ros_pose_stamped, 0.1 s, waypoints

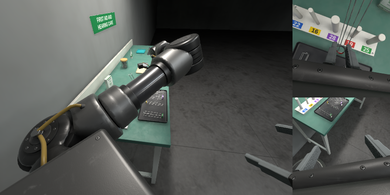R 414 -42 287, 34 72 -61, 94 -21 28, 110. L 488 526 126, -46 38 -80, 67 74 -5, 21. Camera 109 61 544, 53 56 -64, 72 -69 0
right_pose: {position: {x: 0.4138, y: -0.0419, z: 0.2868}, orientation: {x: -0.662, y: -0.605, z: -0.410, w: 0.166}}
right_gripper: {position: 0.1100}
left_pose: {position: {x: 0.4881, y: 0.5259, z: 0.1257}, orientation: {x: -0.350, y: -0.882, z: -0.094, w: 0.301}}
left_gripper: {position: 0.0210}

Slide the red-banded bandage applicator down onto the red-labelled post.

right_pose: {position: {x: 0.4136, y: -0.0416, z: 0.2870}, orientation: {x: -0.662, y: -0.605, z: -0.410, w: 0.166}}
left_pose: {position: {x: 0.4846, y: 0.5389, z: 0.1257}, orientation: {x: -0.338, y: -0.867, z: -0.115, w: 0.348}}
left_gripper: {position: 0.0159}
